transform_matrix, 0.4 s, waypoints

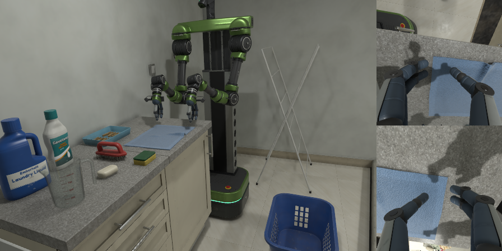R 541 -204 934, 3 0 -100, -96 -27 -3, 42, tips 0 -30 145, 12 29 147, -12 29 147. L 533 34 934, 3 0 -100, 100 5 3, 41, tips 0 29 145, 12 -29 147, -12 -29 147. Camera 1941 679 1372, -86 -41 -30, -41 91 -7
right matrix: 0.267 -0.963 0.032 0.541 -0.964 -0.268 -0.005 -0.204 0.013 -0.030 -0.999 0.934; gripper: 0.042; thumb: 0.000 -0.030 0.145; index: 0.012 0.029 0.147; middle: -0.012 0.029 0.147
left matrix: -0.047 0.998 0.034 0.533 0.999 0.047 0.001 0.034 0.000 0.034 -0.999 0.934; gripper: 0.041; thumb: 0.000 0.029 0.145; index: 0.012 -0.029 0.147; middle: -0.012 -0.029 0.147

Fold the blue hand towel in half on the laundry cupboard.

right matrix: 0.253 -0.967 0.022 0.536 -0.968 -0.253 0.012 -0.211 -0.006 -0.024 -1.000 0.885
left matrix: -0.047 0.998 0.031 0.529 0.999 0.047 0.003 0.024 0.001 0.031 -1.000 0.884; gripper: 0.042; thumb: 0.000 0.030 0.145
